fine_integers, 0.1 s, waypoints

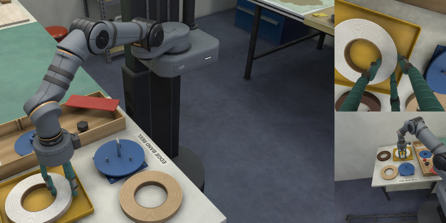R 315 -575 24, 1 1 -100, -82 57 0, 56. Base. Camera 1052 -700 833, -66 45 -61, 56 83 0
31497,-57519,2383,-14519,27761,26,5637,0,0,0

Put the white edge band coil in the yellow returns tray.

31534,-57497,2185,-14568,27803,-22,6847,-3,1,1
